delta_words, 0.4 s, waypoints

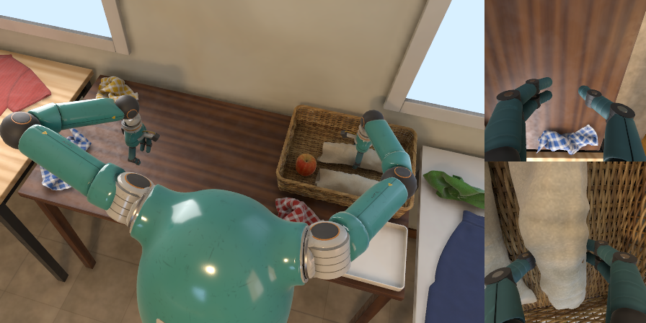R 448 1247 927, 5 99 15, 26 -16 95, 64, tips 0 -47 145, 12 32 147, -12 35 146. L -327 1150 847, 0 100 -1, -29 -1 -96, 40, tips 0 29 145, 12 -28 147, -12 -28 146. Base. Camera 2050, 1 81 58, 100 -2 0

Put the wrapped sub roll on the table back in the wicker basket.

R left 2 down 7 near 9 tipnear 2 close 15t500508500i500494499m500495500 L right 0 tipaway 0t500500500i500500500m500500500 B500500500
